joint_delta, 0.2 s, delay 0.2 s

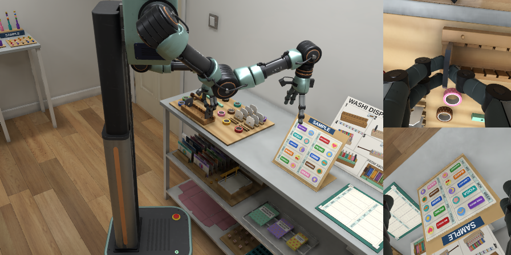R joints 41 -16 73 -13 -114 -85, 594 -113 306, 0 0 -100, 0 100 0, 126, tips 0 -75 146, 12 74 147, -12 74 147. L joints -23 6 115 6 -87 -50, 307 260 95, 7 -1 -100, -61 79 -5, 0, tips 0 8 145, 12 -9 147, -12 -9 146. Torso joints 905. Base. Camera 115 -1217 943, 6 84 -55, 100 -5 4

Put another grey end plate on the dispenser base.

L512511489520487501500t500476486i500522489m500519491 B500500500
